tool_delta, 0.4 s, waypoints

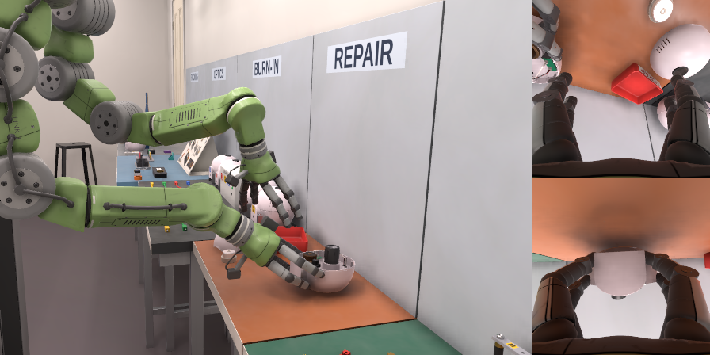R 83 361 896, 79 57 23, -29 0 96, 50, tips 18 -35 147, 18 31 146, -18 58 149, -18 -52 147. L 15 277 1048, 25 93 27, -67 -3 74, 126, tips 19 74 147, 18 -74 147, -18 -74 146, -18 74 147. Base. Camera 402, 0 19 98, 100 -2 0

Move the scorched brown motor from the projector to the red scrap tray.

R501499501500501500485t500516496i498467488m498454497r498549491 L509349501495500480500t500500500i500500500m500500500r500500500 B500500500
